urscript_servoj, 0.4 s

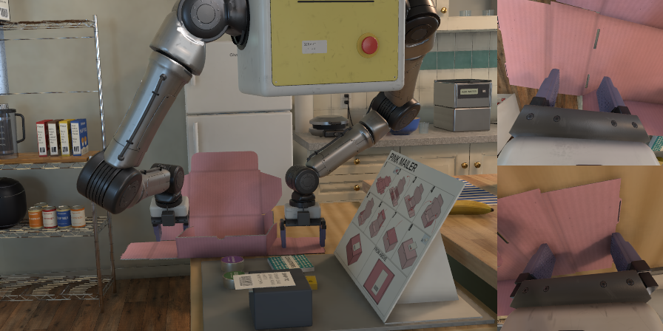R joints 53 23 -115 95 46 -60 109, 326 -85 15, 0 0 -100, -29 -96 0, 93. L joints -2 34 -28 104 23 -66 16, 398 258 56, 33 -10 -94, -29 -96 0, 64. Torso joints 576. Base. Camera -1168 486 506, 95 -27 -17, -28 -96 -3
servoj([0.9198, 0.4069, -2.0019, 1.6643, 0.8001, -1.0509, 1.9051]) # right
rq_move(2) # right
servoj([-0.0296, 0.5874, -0.4931, 1.8091, 0.4034, -1.1504, 0.2723]) # left
rq_move(83) # left
set_torso([0.576])
set_base([0.000, 0.000, 0.0000])

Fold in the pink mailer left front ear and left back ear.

servoj([0.9133, 0.4015, -2.0048, 1.6471, 0.7988, -1.0416, 1.8980]) # right
rq_move(0) # right
servoj([0.1308, 0.6570, -0.4597, 1.5986, 0.7144, -1.0970, 0.0586]) # left
set_base([0.000, 0.000, 0.0001])
